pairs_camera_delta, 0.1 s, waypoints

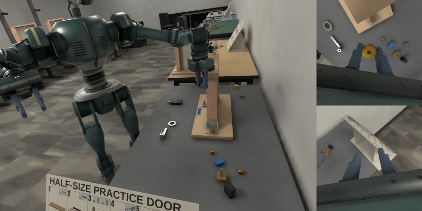R -353 11 531, 59 74 -31, -77 40 -51, 38. L 192 -89 824, 19 86 48, 53 33 -78, 28. Base. Camera 1378, -14 -87 -48

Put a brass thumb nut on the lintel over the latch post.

R: position x=+0 y=+1 z=+0 rotation rx=-0.1 ry=-0.8 rz=-0.1 | L: position x=+16 y=-50 z=-12 rotation rx=+0.4 ry=+1.5 rz=+1.2 grip=-28 | base forward=-1 left=+0 turn_left=+0.0
